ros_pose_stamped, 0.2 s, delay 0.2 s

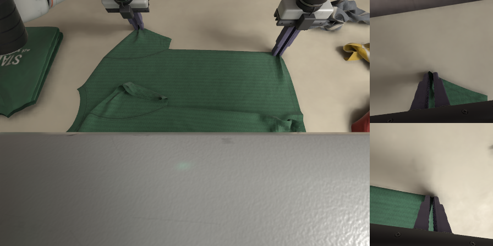R 613 -324 835, 4 0 -100, 0 -100 0, 9. L 739 173 838, 42 0 -91, 0 -100 1, 11. Base. Head 0 66. Camera 128 0 1302, 41 0 -91, 0 -100 0
right_pose: {position: {x: 0.6128, y: -0.3238, z: 0.8350}, orientation: {x: 1.000, y: 0.000, z: 0.018, w: 0.002}}
right_gripper: {position: 0.0086}
left_pose: {position: {x: 0.7391, y: 0.1734, z: 0.8379}, orientation: {x: 0.976, y: 0.002, z: 0.216, w: 0.003}}
left_gripper: {position: 0.0106}
base: {forward: 0.0000, left: 0.0000, turn_left: 0.000}
head: {pan: 0.000, tilt: 1.150}

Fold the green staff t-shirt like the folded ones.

right_pose: {position: {x: 0.6129, y: -0.3236, z: 0.8318}, orientation: {x: 1.000, y: 0.000, z: 0.018, w: 0.002}}
right_gripper: {position: 0.0056}
left_pose: {position: {x: 0.7391, y: 0.1744, z: 0.8329}, orientation: {x: 0.977, y: 0.002, z: 0.214, w: 0.001}}
left_gripper: {position: 0.0027}
base: {forward: 0.0002, left: 0.0000, turn_left: 0.000}
